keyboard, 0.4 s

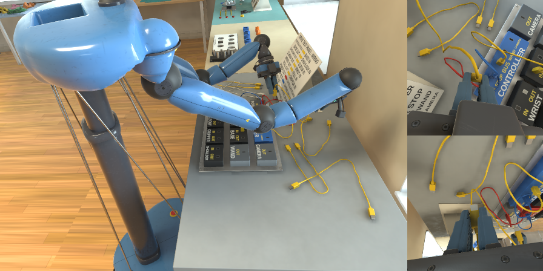R 409 645 997, -15 81 56, -97 0 -26, 15. L 258 643 1156, 17 81 -56, -96 0 -29, 15. Base. Camera 807, -6 60 80, 100 9 0

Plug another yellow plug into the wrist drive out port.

R> x15 L> w1 e1 x15
